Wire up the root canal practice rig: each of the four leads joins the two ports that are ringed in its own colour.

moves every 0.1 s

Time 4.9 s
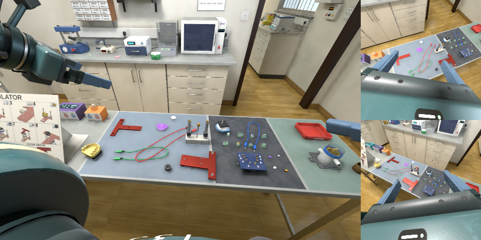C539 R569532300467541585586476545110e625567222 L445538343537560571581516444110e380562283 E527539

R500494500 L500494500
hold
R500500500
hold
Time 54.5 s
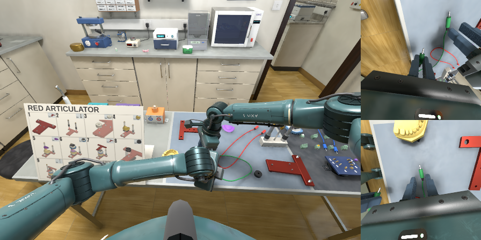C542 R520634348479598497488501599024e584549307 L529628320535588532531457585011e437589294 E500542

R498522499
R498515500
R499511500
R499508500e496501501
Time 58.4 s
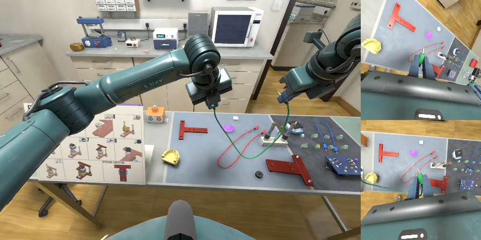C542 R575562344501588548597488519011e627522265 L526574351530587539592462514011e441548312 E500542

hold
hold
L501501500
L501501499
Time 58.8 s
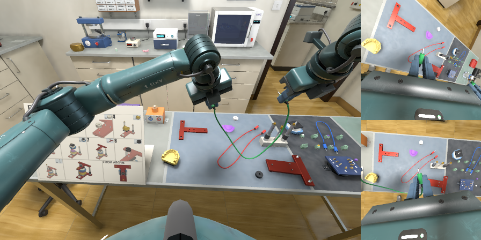C542 R576562344501588548597488520011e627523265 L526574351530587539592462514011e441548312 E500542

hold
hold
hold
hold
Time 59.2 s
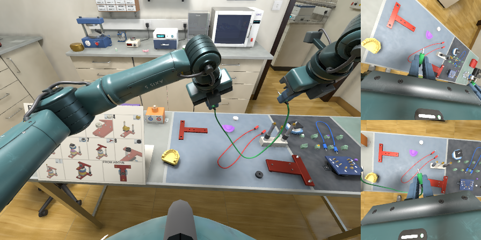C542 R576562344501588548597488520011e627523265 L527574351530587539592462514011e441548312 E500542

hold
hold
B501502501
B504506502
B506510503
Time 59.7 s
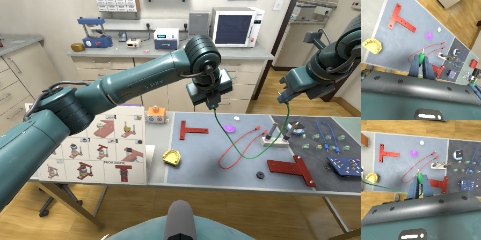C542 R576562344501588548597488520011e627523264 L527574351530587539592462514011e441549312 E500542

B509514504
B511517505
B513520506
B515523507
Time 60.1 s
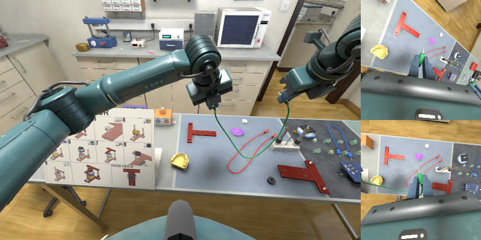C542 R576562344501588548597488520011e627523265 L527574351530587539592462514011e441549312 E500542

B517527508
B518530509
B520532509
R499500500 B521534510
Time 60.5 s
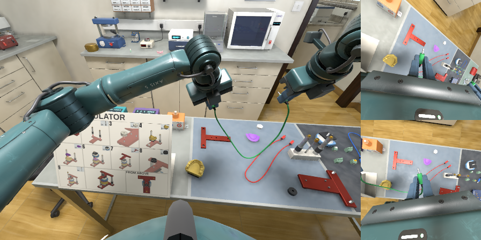C542 R576562344501588548597488520011e629523263 L527574351530587539592462514011e443549311 E500542

B522536511
B523537511
B524538511
B525539512
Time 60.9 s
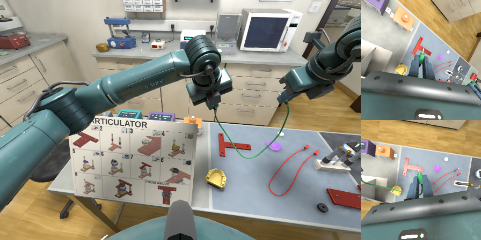C542 R575562344501588548597488520011e629523263 L527574351530587539592462514011e443548311 E500542

B525540512
B525540512
B525541512
B524539512
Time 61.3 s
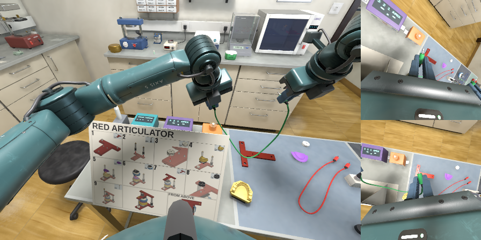C542 R575562344501588548597488520011e629523263 L527574351530587539592462514011e444548311 E500542

B524538511
B523537511
B522535510
L500500500 B521533510
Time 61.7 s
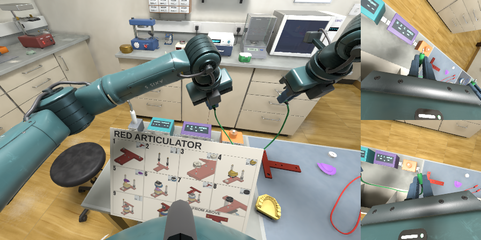C542 R576562344501588548597488520011e629523263 L527574351530587539592462514011e443549311 E500542

B519531509
B517528509
B516525508
B514522507
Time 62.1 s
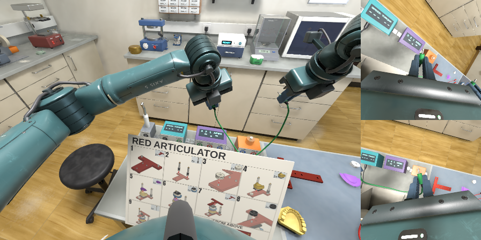C542 R576562344501588548597488520011e628523264 L527574351530587539592462514011e443549311 E500542

B512519505
B510515504
B508512503
B505508503
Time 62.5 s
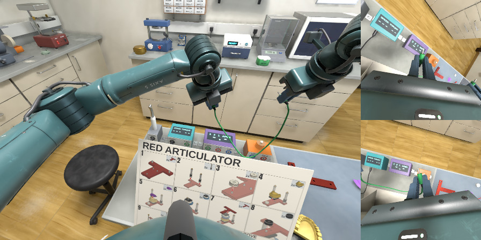C542 R576562344501588548597488520011e627523264 L527574351530587539592462514011e442549311 E500542

hold
hold
hold
hold
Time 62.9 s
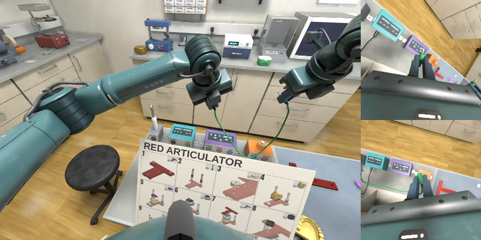C542 R575562344501588548597488520011e626523265 L527574351530587539592462514011e441549312 E500542

hold
hold
hold
hold
R499501500 L498500500
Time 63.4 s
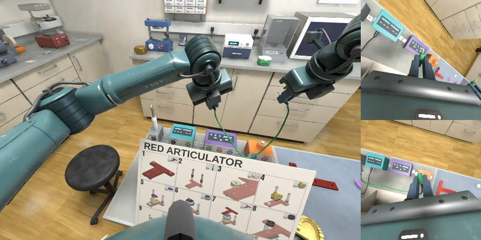C542 R575562344501588548597488520011e627523265 L527574351530587539592462514011e441549312 E500542

R493504497499502501500 L489501498499503499500
R485508494497504502500 L477503495497507498500
R475515490495507504500 L462507492495511497500
R467521488494509506500 L452510490493515497500
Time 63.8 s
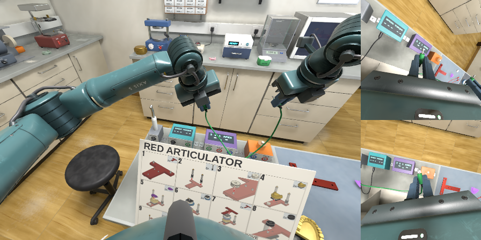C542 R570566341501590544599492515011e625522268 L518575349535587534592460507011e430552311 E500542

R462527486493510507500 L449515488492517496500
R459531486493511507500e483497527 L450519487492517496500
R459536487493511508500e482498527 L455525487492516497500
R461539488494510508500e480505528 L464529487493515498500
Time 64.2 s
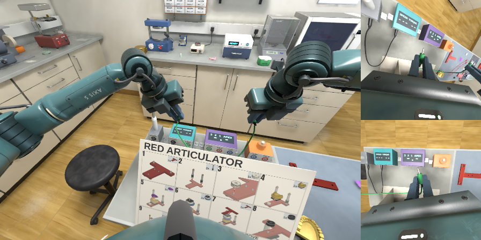C542 R555576337498593536600501501011e618521279 L499581345545588517589456492011e410559302 E500542

R464543491494509508500e481511527 L477535487494512499500
R467546493495508507500 L489539488496509500500
R471549496496507506500 L502545490497506500500
R473551498497506506500 L513549491
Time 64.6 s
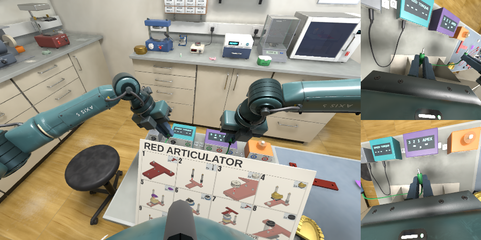C542 R539598333492596528598512487011e610527290 L491599339548588502586453480011e405567297 E500542

R476552499498505505500 L520552491
R478553500498504505500e481528518 L521553492500501500500
R481551500498504504500e481527515 L519551493e510514497
R485549500499503503500e483528512 L515549494e514522493
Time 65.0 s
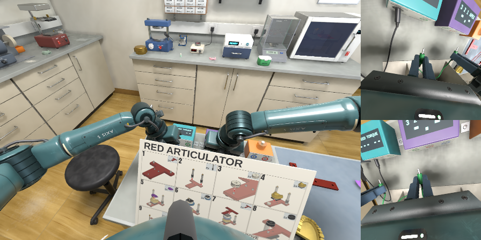C542 R530620333488596525596518479011e602539298 L500621336548588500586453479011e410575295 E500542

R490540500500502502500e488524507 L510540496
R495530500500501502500e491518504 L506530497
R498515500 L502515500
L500506499
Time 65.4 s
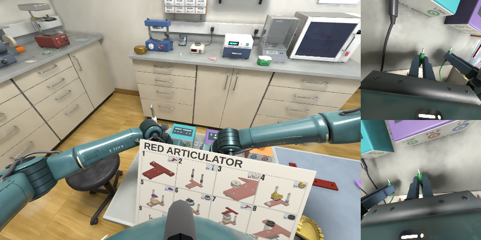C542 R527633333486596525595520477011e598547300 L502634335548588500586453480011e414582293 E500542

hold
R500499500
hold
hold
hold
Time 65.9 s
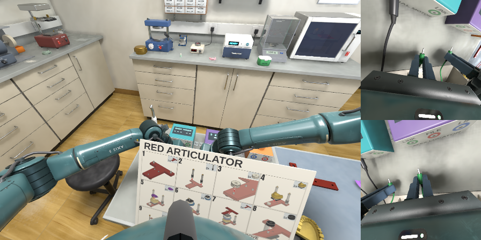C542 R527633333486596525595520477011e598547300 L502634335548588501586453480011e414582292 E500542

R502500507 L503499509
R504500514 L506499517
R505500519 L507499523
R505500520 L507500524
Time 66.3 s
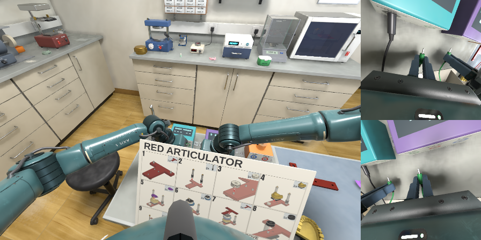C542 R528633339486596525595520477011e597547300 L504634342548588500586453480011e418581295 E500542

R505500519 L506500524
R504500516 L505500521
R503500512 L504500516
R502500510 L503499512
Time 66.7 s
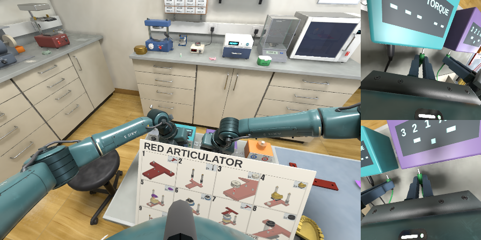C542 R530633346486596525595520477011e597547301 L507634350548588500586453480011e425580298 E500542

R502500508 L502500508
R501500506 L502500507
R502499507 L502500507
R503499509 L502500509
